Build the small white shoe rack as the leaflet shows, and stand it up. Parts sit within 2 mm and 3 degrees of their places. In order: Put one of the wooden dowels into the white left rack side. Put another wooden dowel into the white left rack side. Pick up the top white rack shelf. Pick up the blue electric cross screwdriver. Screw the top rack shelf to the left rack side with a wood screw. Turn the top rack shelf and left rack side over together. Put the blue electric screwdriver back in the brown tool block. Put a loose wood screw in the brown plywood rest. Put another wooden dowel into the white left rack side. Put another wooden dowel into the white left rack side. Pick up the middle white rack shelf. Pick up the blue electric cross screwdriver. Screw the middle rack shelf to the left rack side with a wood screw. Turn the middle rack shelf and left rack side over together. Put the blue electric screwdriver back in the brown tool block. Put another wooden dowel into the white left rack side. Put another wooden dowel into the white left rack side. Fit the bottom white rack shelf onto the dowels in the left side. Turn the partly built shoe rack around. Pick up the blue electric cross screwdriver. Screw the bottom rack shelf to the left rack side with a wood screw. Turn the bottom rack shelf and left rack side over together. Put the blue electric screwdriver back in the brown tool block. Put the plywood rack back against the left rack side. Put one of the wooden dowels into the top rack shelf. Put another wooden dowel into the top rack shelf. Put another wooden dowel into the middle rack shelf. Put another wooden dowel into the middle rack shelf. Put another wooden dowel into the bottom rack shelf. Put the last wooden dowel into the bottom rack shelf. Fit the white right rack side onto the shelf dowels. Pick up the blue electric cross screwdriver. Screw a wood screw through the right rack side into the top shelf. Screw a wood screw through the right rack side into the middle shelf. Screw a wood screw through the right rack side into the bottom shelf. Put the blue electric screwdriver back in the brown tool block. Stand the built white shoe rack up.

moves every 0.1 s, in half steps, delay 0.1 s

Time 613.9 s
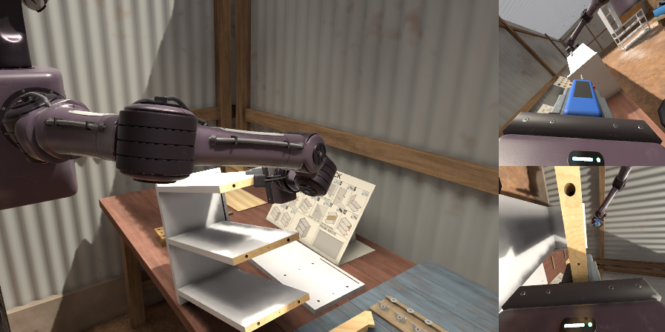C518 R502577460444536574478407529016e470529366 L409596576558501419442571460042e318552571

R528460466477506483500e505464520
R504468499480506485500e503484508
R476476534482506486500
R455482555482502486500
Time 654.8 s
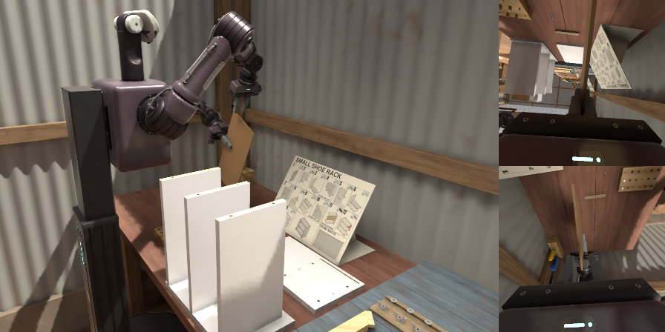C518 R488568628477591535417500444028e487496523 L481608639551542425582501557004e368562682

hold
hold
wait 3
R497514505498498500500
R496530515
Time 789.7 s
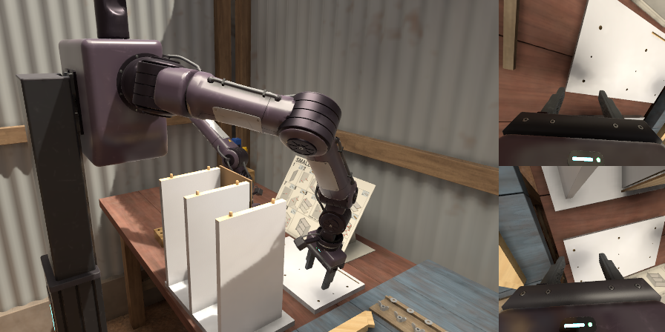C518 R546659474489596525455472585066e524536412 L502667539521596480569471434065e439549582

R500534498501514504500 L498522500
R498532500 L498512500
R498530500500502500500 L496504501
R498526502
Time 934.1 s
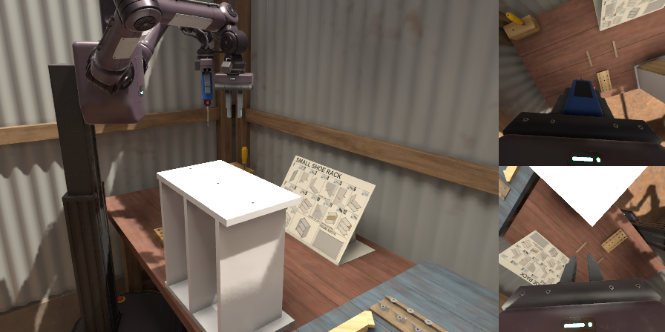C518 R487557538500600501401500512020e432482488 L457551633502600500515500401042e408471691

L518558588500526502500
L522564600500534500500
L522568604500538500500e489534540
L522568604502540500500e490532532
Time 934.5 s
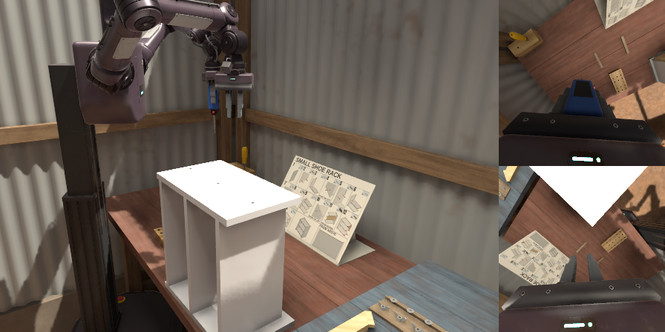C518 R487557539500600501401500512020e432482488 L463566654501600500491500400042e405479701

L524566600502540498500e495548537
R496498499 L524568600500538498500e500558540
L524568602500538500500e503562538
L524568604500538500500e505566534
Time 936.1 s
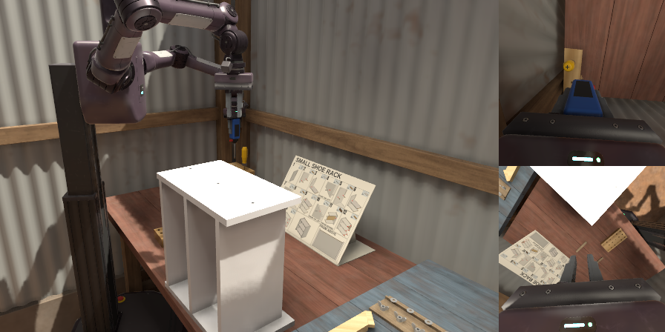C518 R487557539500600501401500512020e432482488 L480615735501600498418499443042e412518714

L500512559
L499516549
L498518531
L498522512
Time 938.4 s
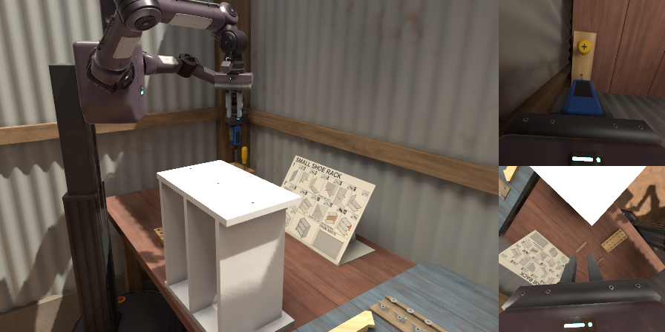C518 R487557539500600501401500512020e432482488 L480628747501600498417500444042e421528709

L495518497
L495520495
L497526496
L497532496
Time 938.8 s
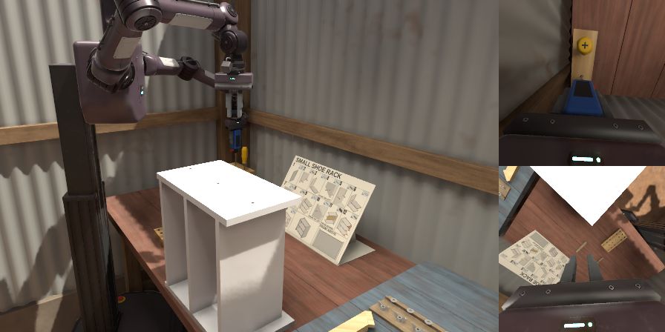C518 R487557539500600501401500512020e432482488 L480634747501600498417500444042e423532707

L497536496
L497534494
L497530494
L497522494
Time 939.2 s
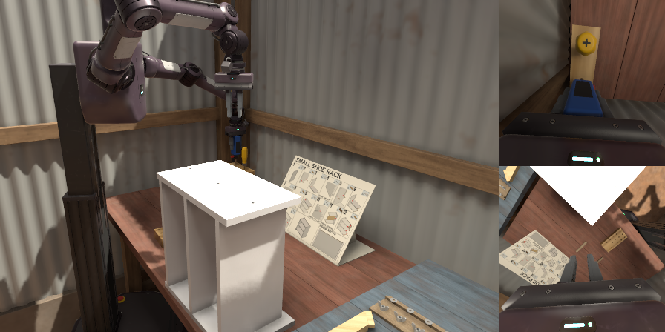C518 R487557539500600501401500512020e432482488 L480643747500600498417500444042e426538704

L497510494
hold
hold
L497496494500500498524
hold
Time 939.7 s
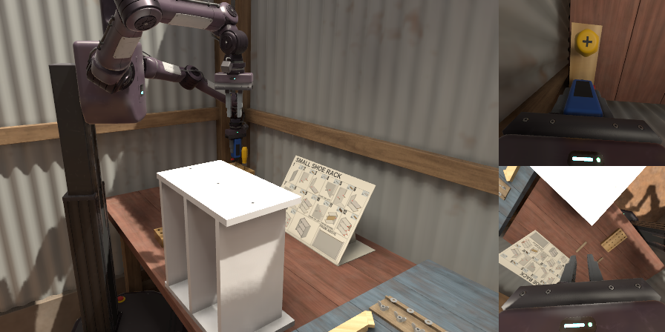C518 R487557539500600501401500512020e432482488 L480645747500600499417500444042e426540703

hold
hold
hold
L494498499
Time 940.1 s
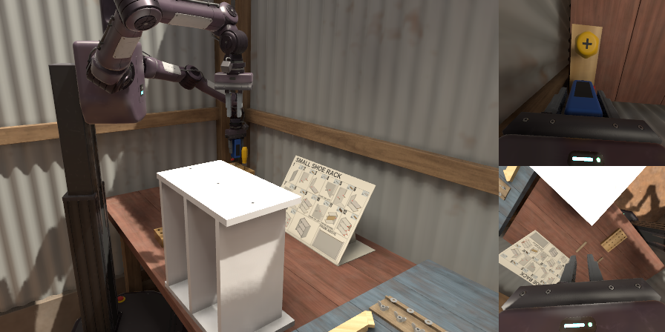C518 R487557539500600501401500512020e432482488 L481645747501600499417500444066e426540703

L494492499
L494466497
L495436497
L495420497
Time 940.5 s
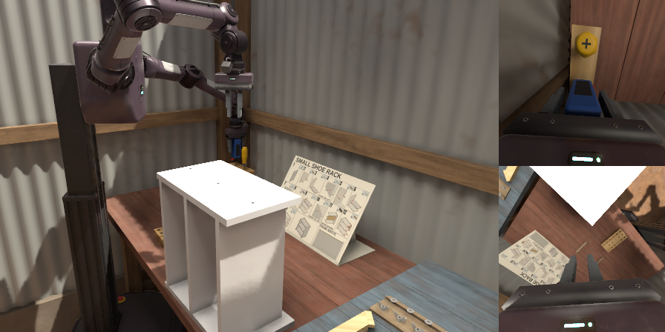C518 R487557539500600501401500512020e432482488 L481640747501600499417500444066e423534706

L495418497
L495420495
L498422486
L504426457
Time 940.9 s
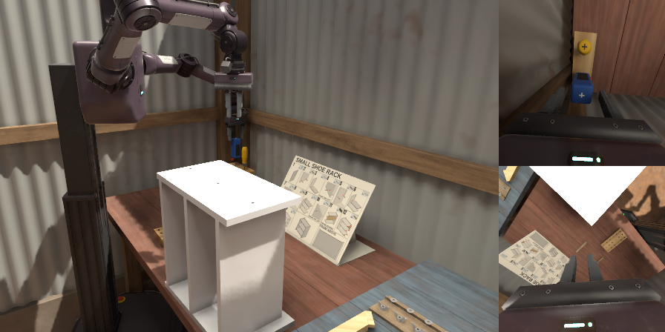C518 R487557539500600501401500512020e432482488 L480625747502600499417501444066e420525710

L508428428
L510426412
L509424408
L509422406
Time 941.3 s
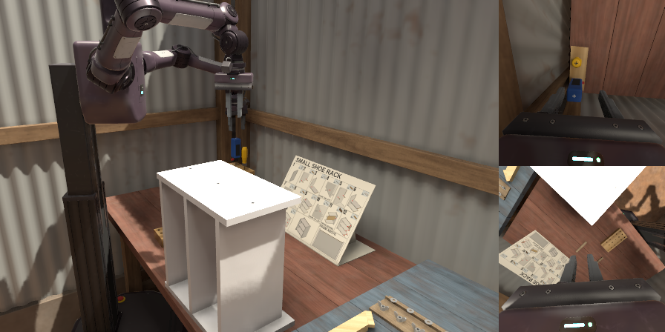C518 R487557539500600500401500512020e432482488 L483607731502600499417501444066e412514714

L508428414
L505456447
L501484480
hold
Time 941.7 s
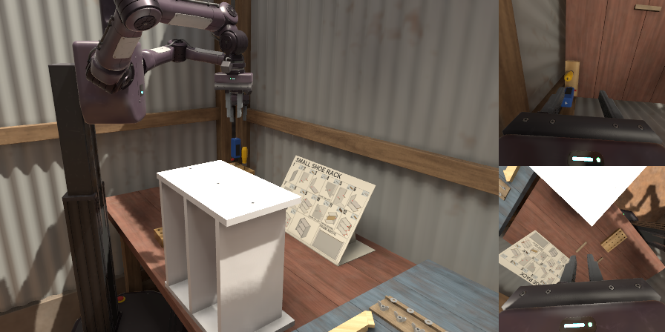C518 R487557539500600501401500512020e432482488 L485595717501600499417501444066e411510714

hold
hold
hold
L498500498
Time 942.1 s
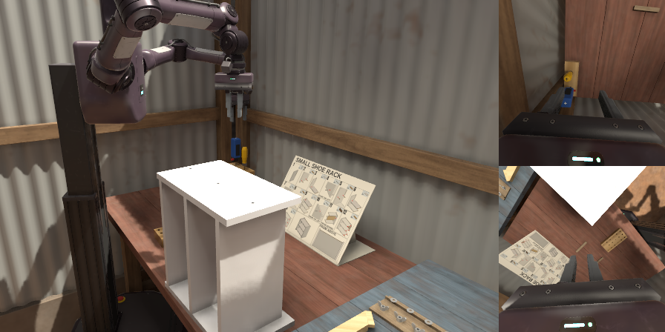C518 R487557539500600501401500512020e432482488 L485595717501600499417500444066e411510714

hold
hold
hold
B500499500
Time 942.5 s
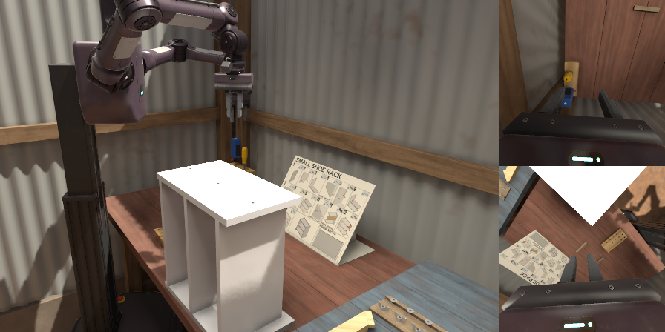C518 R487557539500600501401500512020e432482488 L485595717501600499417500444066e411510714

B499495502
B498490504
B496484506
B495479507
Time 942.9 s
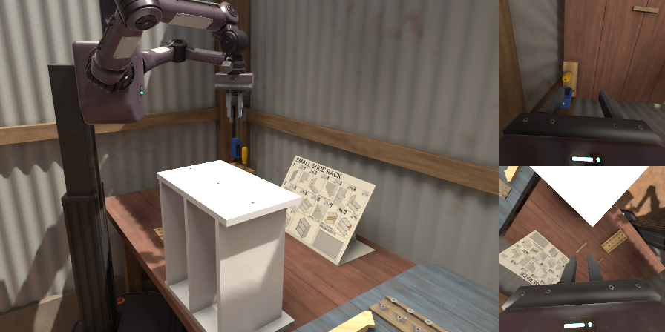C518 R488557538500600500401500511020e433482486 L484596716501600498418500443066e411510712

B494474509
B494469510
L498498498 B493465512
B492461514
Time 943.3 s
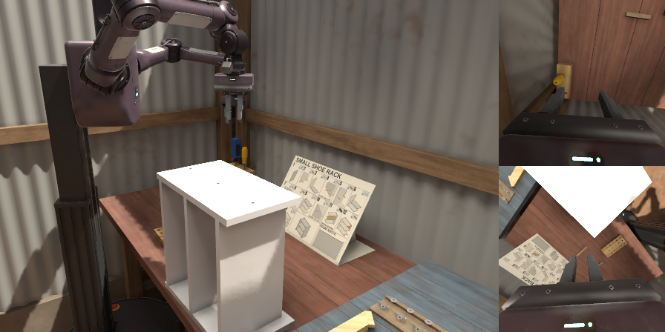C518 R488557528500600501400500508020e434482476 L479595706501600498419500441066e406510702

B491456516
B490452517
B489448518
B489445519
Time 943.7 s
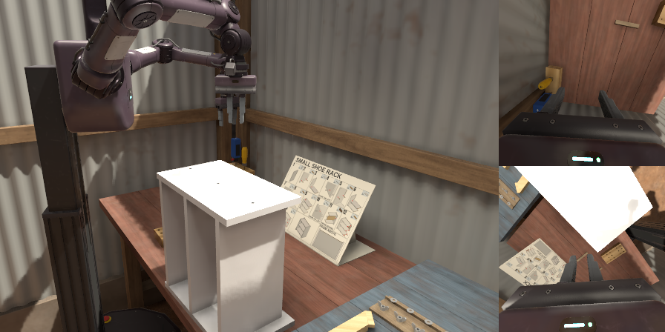C518 R490557514500600500400500503020e439482461 L472596691501600498422500437066e400510684

B489442520
B488439521
B487437522
B487435523
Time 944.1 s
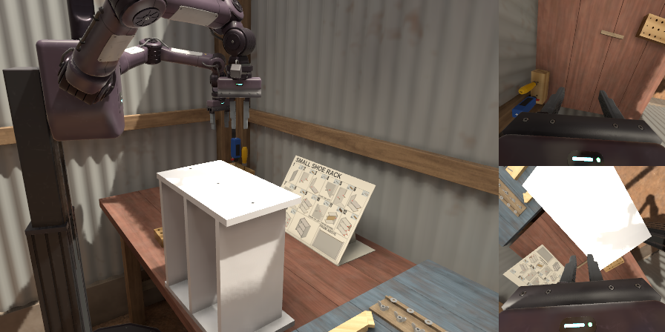C518 R494557493500600500400500496020e447482434 L463596668501600499427500432066e391510653

B487434523
B486432524
B486431524
B487431524
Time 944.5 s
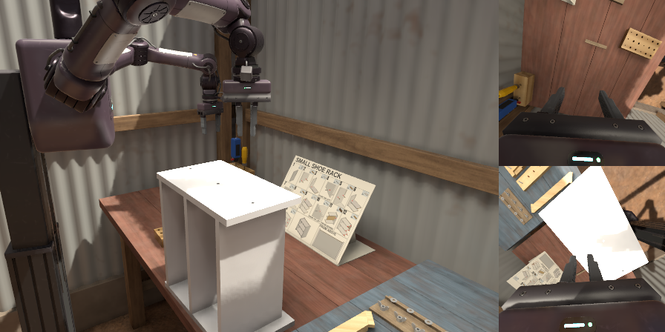C518 R499557472500600500401500489020e457482410 L455595645502600499432500427066e385510624

B487432524
B486432524
B486433524
B487434523
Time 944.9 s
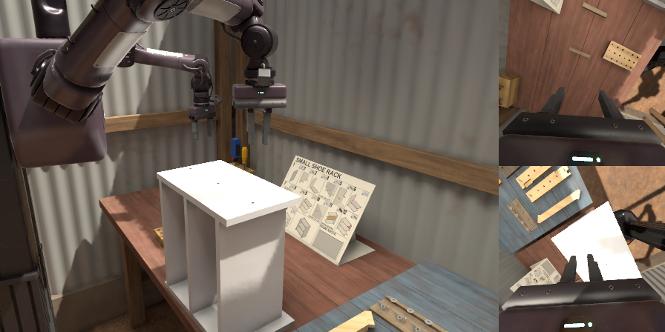C518 R506557451500600501402500481020e469482386 L450595620502600499438500422066e381510595

B488436522
B488438521
B488441521
B488444520
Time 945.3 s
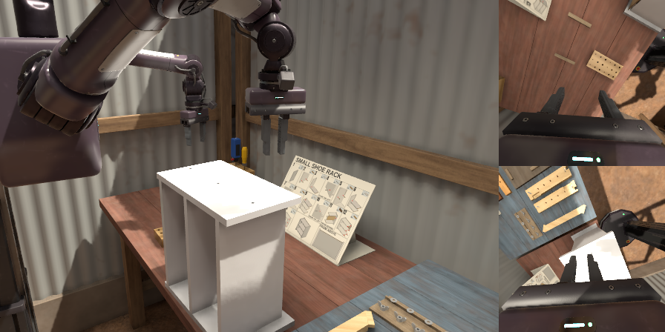C518 R514557432500600501403500475020e481482365 L447595598502600499443500418066e380510568

B489447519
B490450517
B491454516
B491458515
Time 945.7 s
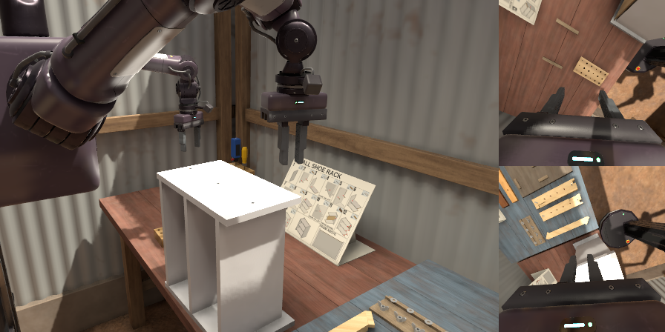C518 R521557418500600501405500470020e492482349 L445595579502600499448500415066e379510546

B492463513
B493467511
B494472510
B495477509
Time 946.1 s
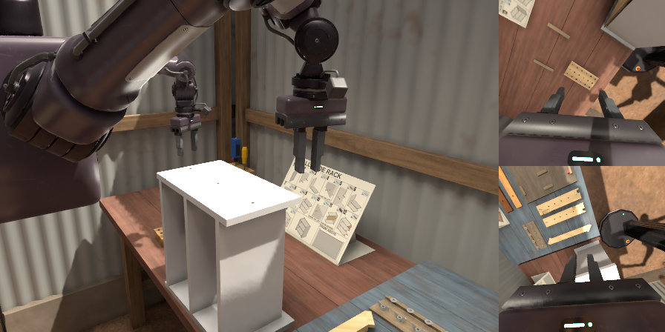C518 R525557409500600501406500467020e498482341 L444595568502600499450500413066e380510534

B496482506
B498487504
B499493503
hold
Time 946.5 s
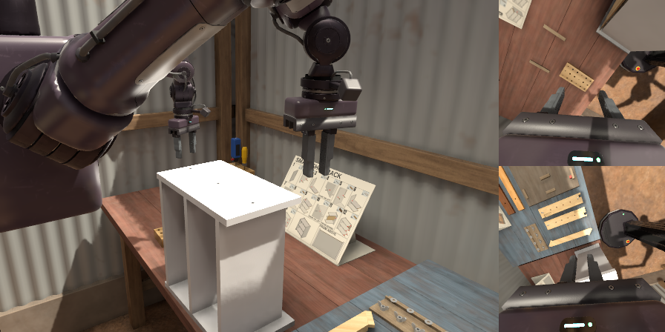C518 R528557404500600501406500465020e503482335 L444595562502600499452500412066e381510525

hold
hold
hold
hold
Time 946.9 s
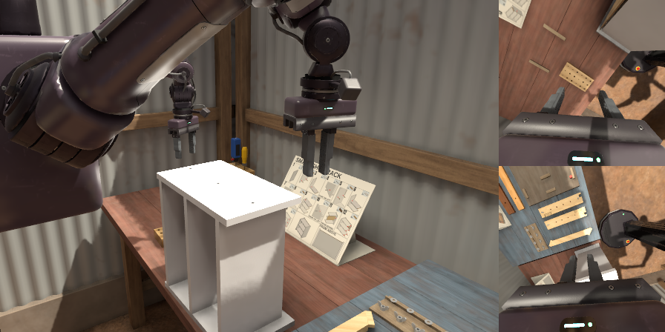C518 R528557406500600500406500465020e502482335 L444596563502600499452500412066e380510525

hold
hold
hold
hold
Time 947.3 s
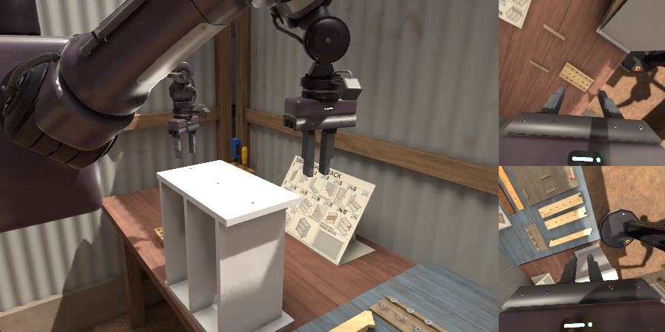C518 R528557405500600501406500465020e502482335 L444595562502600499452500412066e380510525

hold
R497492496e503492506 L497492496e508494501
R497478496e503478506 L499476496e508480501
R499462496e503462508 L499460496e510464501
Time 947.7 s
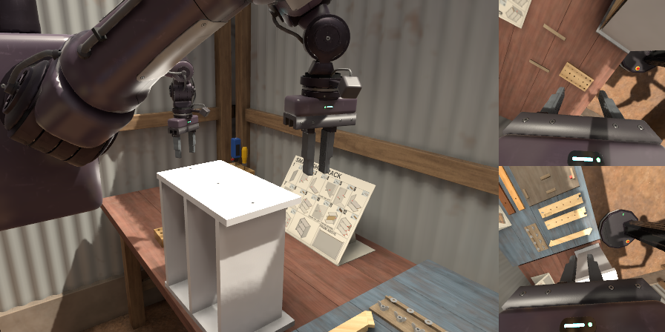C518 R528555405500600501406500465020e502480334 L444593562502600499452500412066e380508525

R499452496e501454508 L497450496e510454499
R497450496e501454508 L498448498e510454499
R498454498e501456508 L500452498e510458501
R498464498e503460508 L499464496e510462501
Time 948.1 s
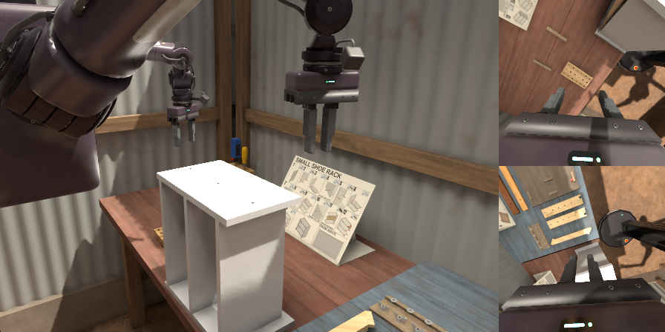C518 R528544405500600501406500465020e502470335 L444582562502600499452500412066e380498525

R500482498e505476505 L497482496e510476501
R499496496
hold
L500496498
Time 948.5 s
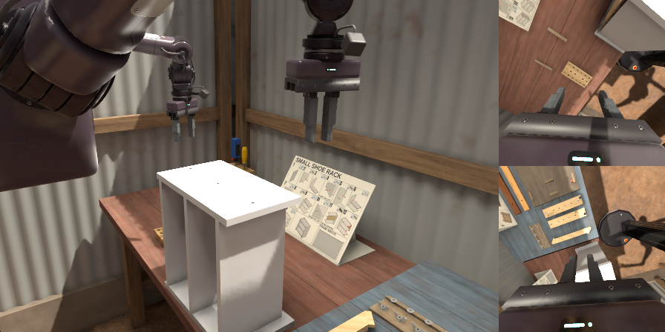C518 R528542405500600500406500465020e503468335 L444581562502600499452500412066e380495525

hold
L497496496500500500470
L499484494493494495500
L501466492483488490500
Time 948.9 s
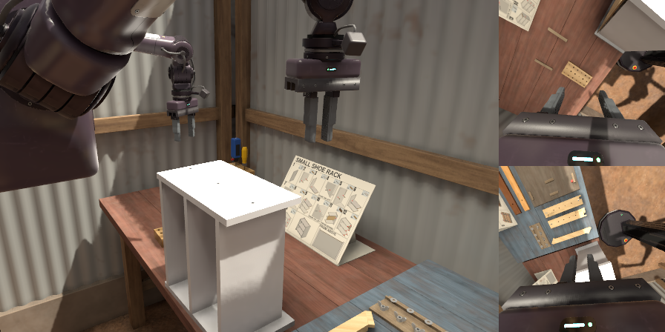C518 R528542405500600501406500465020e502468334 L444579562503600497454499411062e380495525

L502450484474480485500e499482496
L504442469467474482500e493476495
L503444449459468479500e479486497
L502454427453466480500e461500497
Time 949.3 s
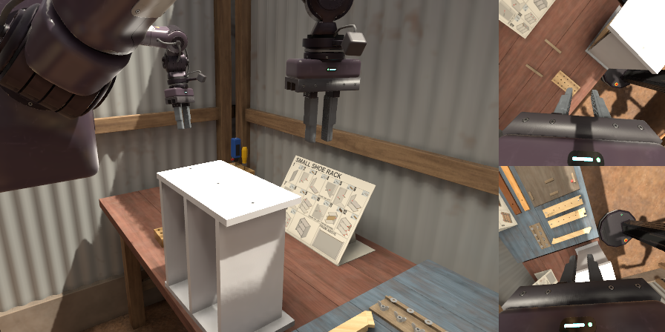C518 R528542405500600501406500465020e502468334 L445568556519595475470481406036e375492524

L502470415449466483500e451518499
L504484409447466485500
L504498411444470488500
L502512415442472490500
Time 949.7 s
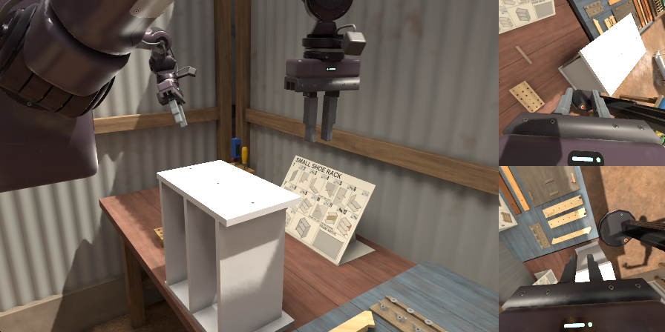C518 R528542405500600501406500465020e502468334 L446564540536579451487452413036e365496524

L504530427440474492500
L504546441440476492500
L502554459441480494500
L501558476443484496500
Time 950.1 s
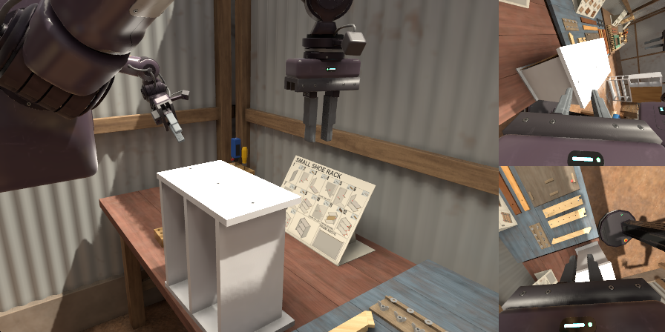C518 R528542405500600501406500465020e503468335 L447571526551550430498419441036e356506523

L500556486445488497500
L499554492449490499500
L499548494458492500500
L499540494464496499500
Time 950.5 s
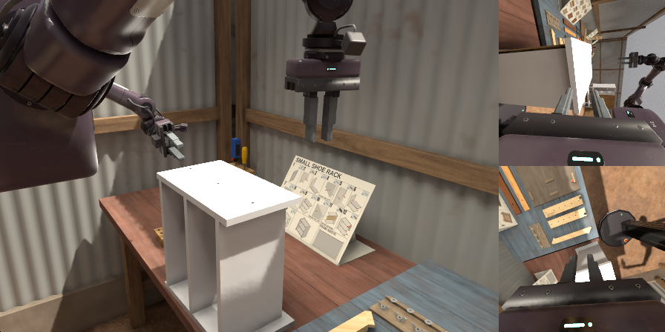C518 R528542405500600500406500465020e503468335 L447583524558519421500403477036e360517523

L497532494469496498500
L499526494476498499500
L504516487484500500500
L513506478
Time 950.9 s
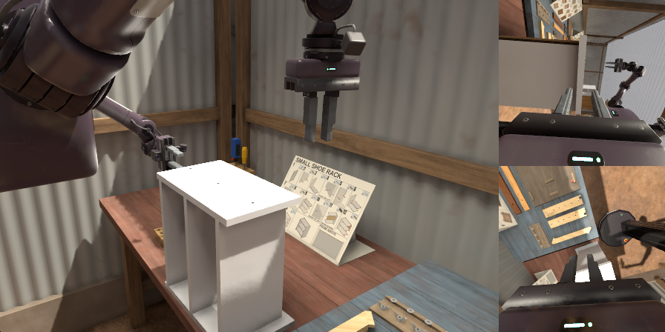C518 R528542405500600501406500465020e503468335 L448590523559500419500400499036e367530522

L515500474
L515498476
L510498483
L505498489
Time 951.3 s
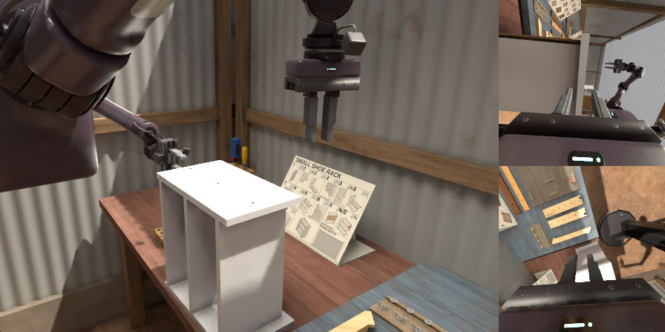C518 R528542405500600501406500465020e503468335 L451590519559500419500400500036e366531522

hold
hold
hold
L508500485500498500500
L515502474498496500500
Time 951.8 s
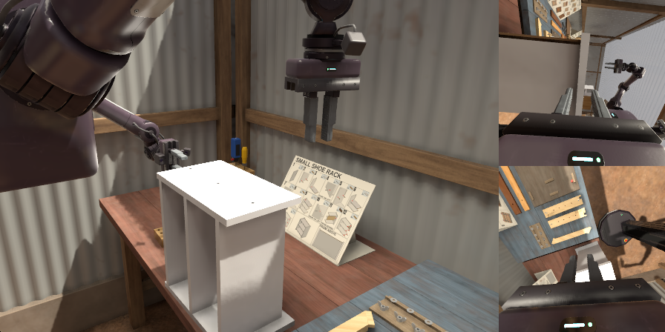C518 R528542405500600500406500465020e503468335 L452590518559500420500400500036e365532521

L514502472
L513500478500498500500
L513498480
L512498482
